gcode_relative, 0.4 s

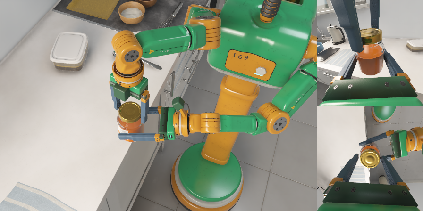R 410 -249 266, 1 -1 -100, 14 99 0, 71. L 416 -264 207, 30 -94 -17, -95 -30 -1, 70. Camera 832 -18 972, -54 -20 -82, -38 92 3

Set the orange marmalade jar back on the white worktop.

T1 G91 G1 X0.0 Y-0.1 Z0.4 A0.0 B0.2 C1.2 S80.0
T2 G91 G1 X0.0 Y0.0 Z0.0 A0.0 B0.0 C0.0 S59.7
